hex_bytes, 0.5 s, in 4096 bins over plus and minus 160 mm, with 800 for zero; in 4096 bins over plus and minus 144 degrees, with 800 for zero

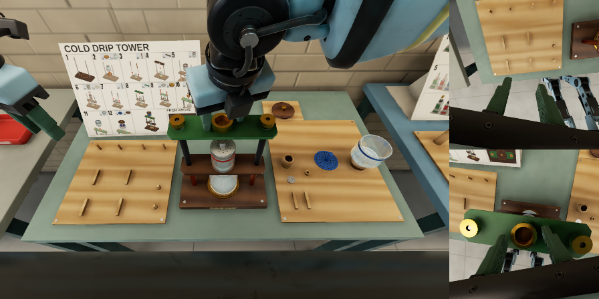R -3 275 261, -10 97 24, 94 1 35, 55. L -322 278 239, 0 100 1, 94 0 -33, 39. Base. Head 0 55. Camera 573, 0 82 57, 100 0 0

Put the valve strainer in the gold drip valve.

4F9B2565A7FD7CC7FF810800800800800800800A41800800800800800
